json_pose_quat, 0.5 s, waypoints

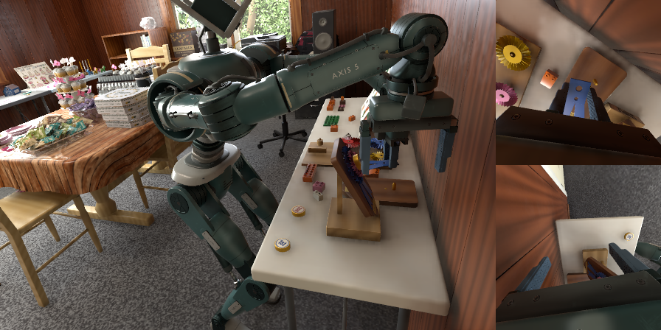R 583 -258 280, -1 0 -100, -93 -36 1, 110. L 521 120 93, 1 0 -100, 47 -88 0, 35. Base. Camera 623 -790 560, -50 74 -45, 86 50 -13
{"right": {"position": [0.583, -0.258, 0.280], "rotation": [0.001, 0.825, -0.565, -0.003], "gripper": 0.110}, "left": {"position": [0.521, 0.120, 0.093], "rotation": [0.001, 0.970, 0.243, 0.003], "gripper": 0.035}, "base": [0.000, 0.000, 0.000]}

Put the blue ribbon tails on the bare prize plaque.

{"left": {"position": [0.534, 0.094, 0.072], "rotation": [0.001, 0.990, 0.139, 0.003], "gripper": 0.032}}
